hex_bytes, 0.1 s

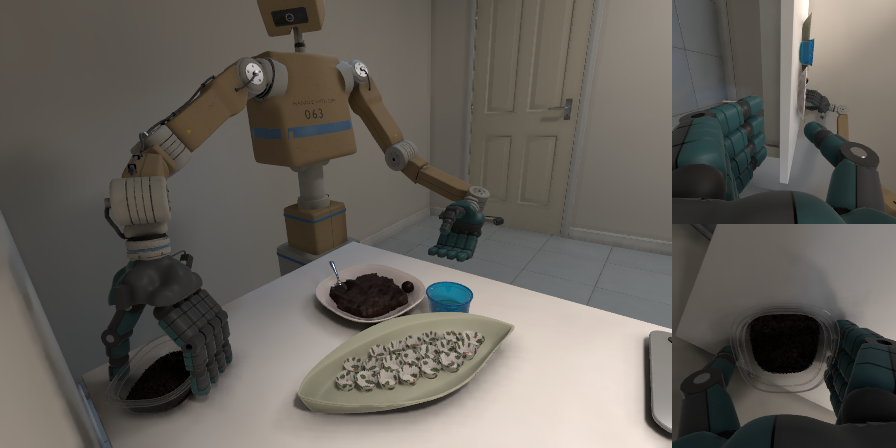R -308 369 439, -1 98 -21, 100 0 -6, 135, tips 0 -81 183, 43 80 185, 14 80 185, -14 80 185, -43 80 185. L 291 392 905, -60 21 -77, -12 -98 -17, 58, tips 0 44 180, 43 -40 184, 14 -40 184, -14 -40 184, -43 -40 184. Camera 403, -3 33 94, 100 8 0

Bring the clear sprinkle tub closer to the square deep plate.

7FB7FD7FA8008008003FE8008008008007F17F68007E47F68007E47F68007F17F6800800800800800800A0A800800800800800800800800800800800800800800800
